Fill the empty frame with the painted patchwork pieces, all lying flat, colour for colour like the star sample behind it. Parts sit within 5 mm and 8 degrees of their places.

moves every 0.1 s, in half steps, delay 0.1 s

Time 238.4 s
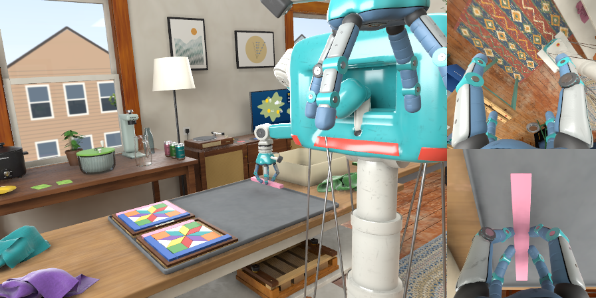C510 R539603608500600500402500518032t500478623i523500623m500523622r478500622e590540562 L538507329500600499440501580126t500573623i573500623m500427623r427500623e598476330

R431502394
R431502394498500501500
R431504394
R431504394e493526464
R431504394
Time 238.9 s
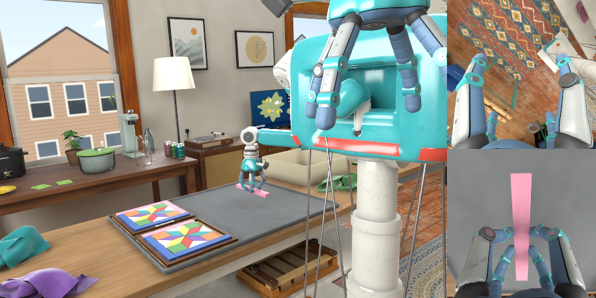C510 R521602580499600500402499519032t500478623i523500623m500523622r478500622e585550554 L538507329500600499440501580126t500573623i573500623m500427623r427500623e598476330

R433506393
R433506393498500501500
R433504393
R431504394
R432506396
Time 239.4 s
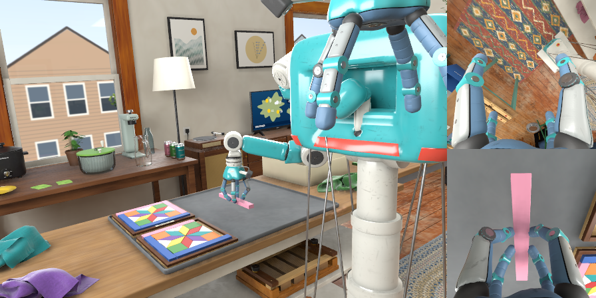C510 R503602552498600500402498519032t500478623i523500623m500523622r478500622e570561545 L538507329500600499440501580126t500573623i573500623m500427623r427500623e598476330

R434506395
R434506397498502501500e480516456
R439512404
R448516416
R460516439
